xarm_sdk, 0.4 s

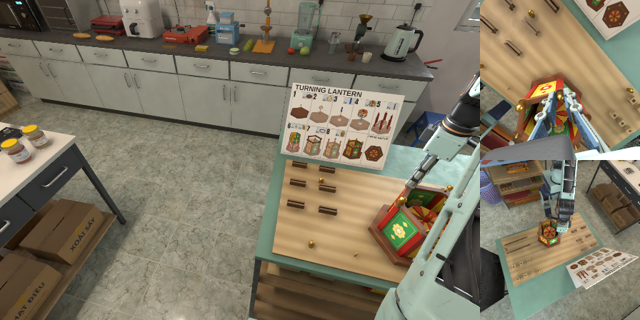R 549 -227 201, 1 0 -100, 87 -50 1, 17. Base. Camera -3 156 720, 68 17 -71, 25 -97 0
arm.set_servo_cartesian([549.3, -227.5, 201.4, 179.6, -0.2, 60.0])
arm.set_gripper_position(104)
base.move(0.0, 0.0, 0.0)

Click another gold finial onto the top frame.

arm.set_servo_cartesian([549.4, -226.8, 186.2, 179.9, -0.1, 60.0])
arm.set_gripper_position(54)
